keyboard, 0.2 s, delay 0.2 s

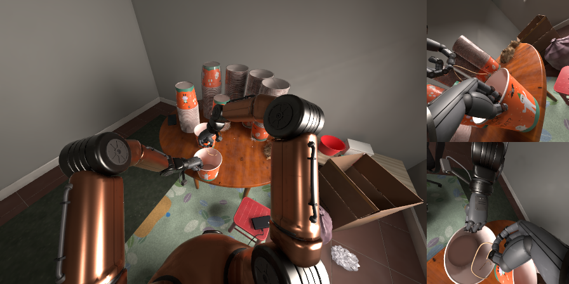R -31 536 489, 18 98 -5, -96 19 21, 0, tips 15 34 90, 16 43 91, 5 37 54, -9 36 48. L -74 652 435, 20 96 17, -75 27 -60, 0, tips 13 -34 104, 17 -45 105, 3 -41 105, -11 -40 102. Camera 1514, 0 71 70, 100 0 0

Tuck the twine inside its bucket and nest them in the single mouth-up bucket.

R> d1 f32 w5 k1 l2
